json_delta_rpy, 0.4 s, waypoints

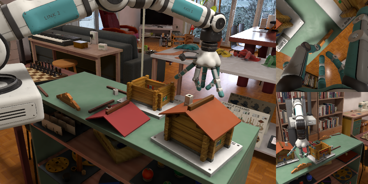R 780 -73 124, -2 1 -100, 99 12 -2, 24, tips 0 -20 147, 112 -36 130, 12 16 146, -12 16 147, -109 -36 132. Base. Camera 87 -694 470, 49 78 -39, 85 -52 3

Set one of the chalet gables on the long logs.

{"arm": {"position": {"x": 13.7, "y": -20.9, "z": -37.6}, "rotation": {"roll": -0.5, "pitch": -0.9, "yaw": 11.2}, "grip": 0.16, "thumb": {"thumb_x": 0.0, "thumb_y": -0.1, "thumb_z": 0.0}, "index": {"index_x": 1.3, "index_y": 0.2, "index_z": -1.4}, "middle": {"middle_x": 0.7, "middle_y": 1.1, "middle_z": 0.5}, "ring": {"ring_x": -0.3, "ring_y": 0.2, "ring_z": 0.2}, "little": {"little_x": -3.7, "little_y": -0.8, "little_z": -3.7}}, "base": {"forward": -0.1, "left": -0.6, "turn_left": 0.0}}
